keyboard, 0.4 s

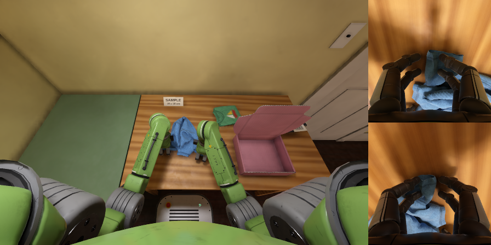R 98 737 271, 0 100 -1, -28 -1 -96, 36, tips 18 -26 146, 18 26 146, -18 26 147, -18 -26 146. L -100 736 303, 0 100 -1, 0 1 100, 35, tips 18 26 146, 18 -26 147, -18 -26 146, -18 26 147. Base. Head 0 57. Camera 755, 0 84 54, 100 0 0

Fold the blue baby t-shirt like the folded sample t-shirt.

R> a1 f3 L> f3 x1
